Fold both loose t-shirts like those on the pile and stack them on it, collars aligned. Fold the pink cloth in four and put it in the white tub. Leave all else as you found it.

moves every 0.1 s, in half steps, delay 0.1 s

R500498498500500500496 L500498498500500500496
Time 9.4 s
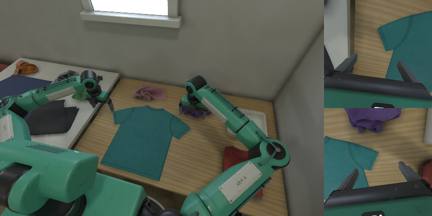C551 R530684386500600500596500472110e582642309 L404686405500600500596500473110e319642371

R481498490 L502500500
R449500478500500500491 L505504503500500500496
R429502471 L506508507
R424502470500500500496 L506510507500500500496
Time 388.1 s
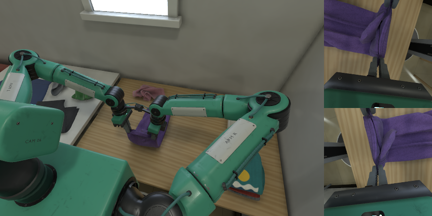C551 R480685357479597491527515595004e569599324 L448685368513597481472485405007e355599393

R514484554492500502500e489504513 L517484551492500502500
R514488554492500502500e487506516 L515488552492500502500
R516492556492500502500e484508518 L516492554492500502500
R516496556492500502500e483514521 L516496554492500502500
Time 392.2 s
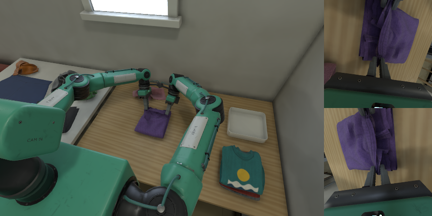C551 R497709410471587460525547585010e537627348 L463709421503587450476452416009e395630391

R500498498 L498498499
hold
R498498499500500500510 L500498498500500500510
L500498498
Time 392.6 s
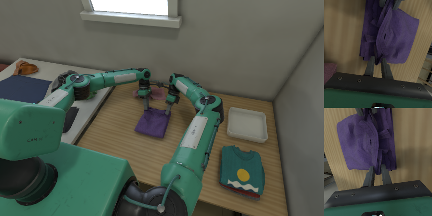C551 R497709411471587460524547585018e537628348 L463709422503587450476452416019e395630391

R500498500 L500498500502500500500
R501498506504500499500 L501498506504500499500e511496495
R503498512508500498500 L503498512507500496500e510494498
R505498519510500498500 L505498519509500496500
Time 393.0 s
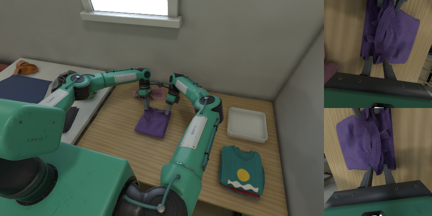C551 R497709412471587461525546585028e537628349 L464709422503587451476453415029e396630391

R506498523510500498500 L504500524510500498500
R507500527510500498500 L506500525510500498500
R509502527509500496500e474504511 L506500523510500498500
R507500519509500496500e482498509 L502500518510500498500
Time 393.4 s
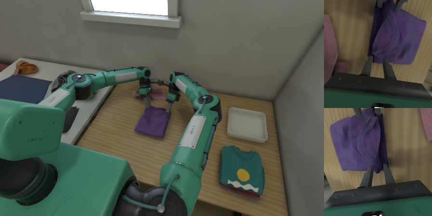C551 R499710417473590467525540588028e535628350 L465709428506590457474460412029e398629390

R503498512510500498503 L501498512510500498503
R501494506510500499500 L499494504510500498500
R501492498510500499503 L496494499509498496503
R503488497510502498500 L494490500509498496500
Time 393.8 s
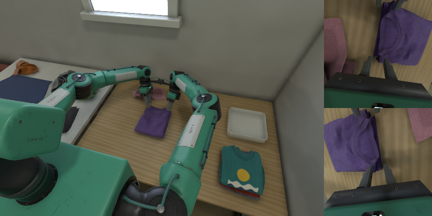C551 R500710420474593473526533591031e535626350 L466709431507593463474466410032e397628391

R503484495508502498503 L494484500507500496504
R505478495508500500500 L491478498507500496500
R507474494510500499504 L491474498509500496503
R509470494510500499500 L489470499509500496500
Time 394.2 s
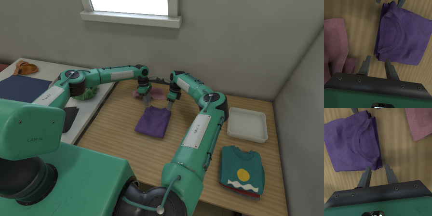C551 R501707420475595480527527592037e541623347 L465707431510595469473473408039e390624393

R509468494510500499503 L489466497507500496503e477474506
R509464494510502498500 L487464497507498496500e472472505
R508462492508500498503e520470489 L485462498509498496504e468472504
R510460491508500500500 L485460498509500496500e470476503
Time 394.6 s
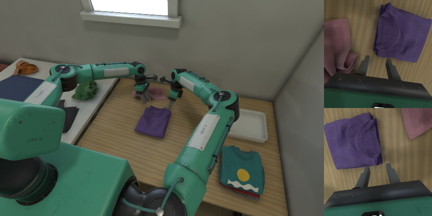C551 R503700419476596487528519594044e548617344 L463700431513596475473480406045e382618395

R510460491508500500500 L487460497507500496500e476476502
R506474492 L491476496
R503490495502500500500 L497490497502500500500
hold
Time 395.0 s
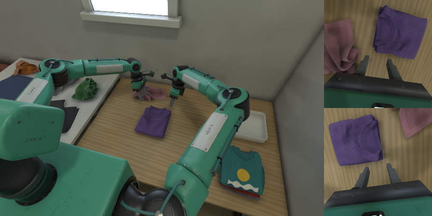C551 R505693418477597492528514595047e553611340 L460693431516597481473485405049e376612395

hold
R489512497 L506512492
R478524495500500498500 L515526486
R474532496 L517532485500502502500
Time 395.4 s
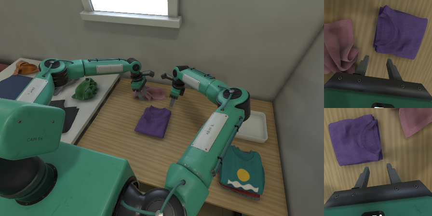C551 R504694418477597492528514595047e553611340 L461694431516597481473486405049e376612395

R479530497500500498500 L515528488
R483528496 L515526486500500502500
R483524496501500498500 L511526487500500502500
R486522495 L508524492502500501500
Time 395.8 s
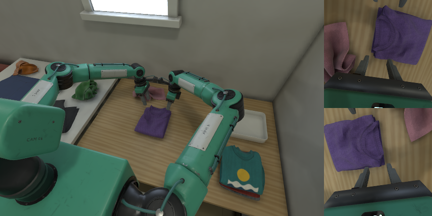C551 R500701417478597492528514595047e550615343 L465701428515597481472485405049e380617395

R491524496500500498500 L506524492502500501500e522514498
R495522497 L502522493e516514498
R495520497 L501520496e512514497
R497518495 L499518496
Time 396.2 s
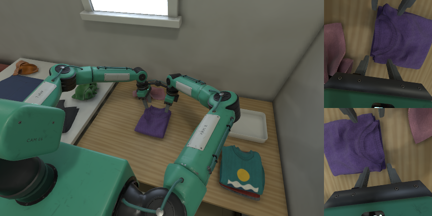C551 R498706417479597492528514595047e548618344 L466706427513597482472486405049e383619394

R497518495 L499518496
R497518497e489510505 L499518496
R497516497 L501516496
R500514498 L499514496
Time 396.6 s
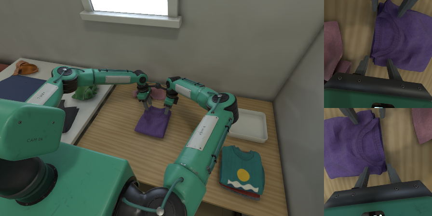C551 R497711417479597492528514595047e547620344 L466711426513597482472486405049e384621394

R500512498 L499512496
R500506498 L500506498
hold
hold
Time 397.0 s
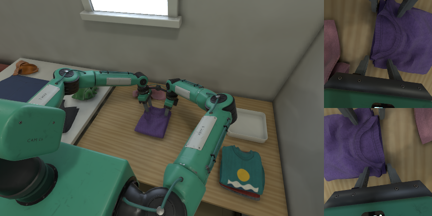C551 R497714417479597492528514595047e546622344 L466714426513597482472486405049e384623394

hold
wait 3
R500502498 L500502498
R498506499 L499506496
R497506497 L501506496
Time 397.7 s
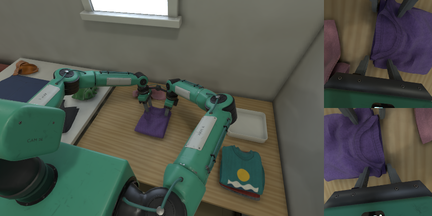C551 R497714417479597492528514595047e546622344 L466714426513597482472486405049e384624394

R497506497 L499506496
R497506497 L499506496
R497506497 L499506496
R497506497 L501506498
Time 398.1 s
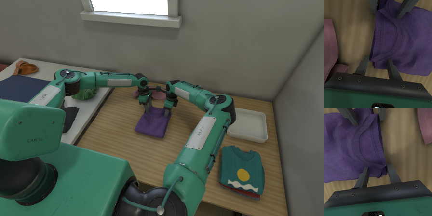C551 R496716416479597492528514595047e545623345 L467716426513597482472486405049e385625394

R498506499 L501506498
R498506499 L501506496
L499506496
L499508496500500500497
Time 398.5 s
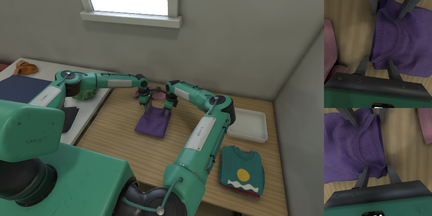C551 R496717416479597492528514595047e545624345 L467717425513597482473486405049e385626393

L499508496500500500490
hold
L499506496498502500509
hold
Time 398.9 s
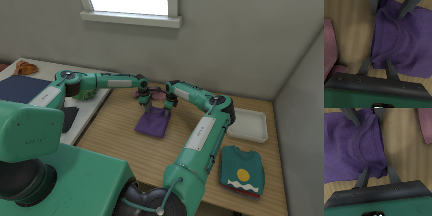C551 R496717416479598492528514595047e545624345 L467717426514598483473487405040e385626393

L500508500500500500500
hold
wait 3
R497506497498498500495 L500506500498500500496
R497506495496498501500 L500506498496500501500
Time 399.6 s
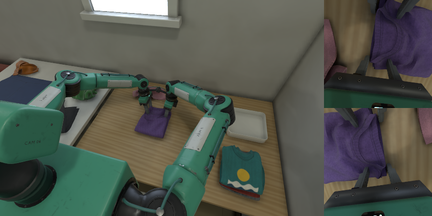C551 R496717416479598492528514595047e545624345 L467717425513598482472486405047e385626393

R496504493494500501495 L499504494494500501490
R496504491494500501500 L498504490494500501500
R495504489494500501494 L497504488494500501496
R495504487494500501500 L497504486494502501500
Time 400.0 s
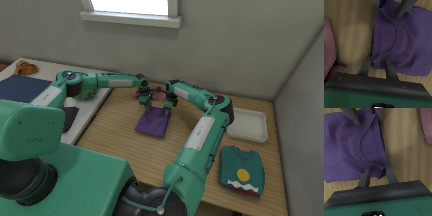C551 R496717416479597488528517595033e544624345 L467717425512597479473483405034e386626393

R496504491495500503495 L497502488492502502494
R496504491495500503500 L497502486492500502500
R498504490494500501494 L497502488494500501495
R497504488494500501500 L497504488494500501500
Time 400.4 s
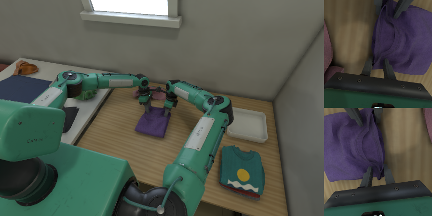C551 R496717414477596485527521594023e544625345 L466717424511596475473479406024e386627393

R498506490494500501495 L498504490494500501494
R498506490494500501500 L497504488492500502500
R498504490494500501490 L498504490494500501491
R498506490494500501491 L498504490494500501491
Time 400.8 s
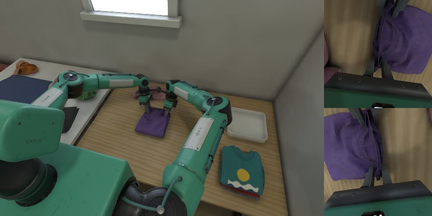C551 R495716413476595481527525593012e543626345 L466717422510595471473475407012e387628393

R498506492496500501494 L498506490496500501494
R499506494498500500494 L499504494498500500494
R501506496500500500495 L499504494498500500495
R501504496500500498495
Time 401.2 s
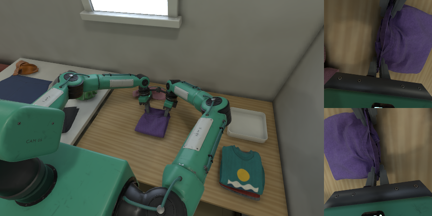C551 R495716412475594479527528592009e543627346 L466717421510595469473473408008e387629393

L499504496
hold
hold
hold
R498496492500500500500 L497492495
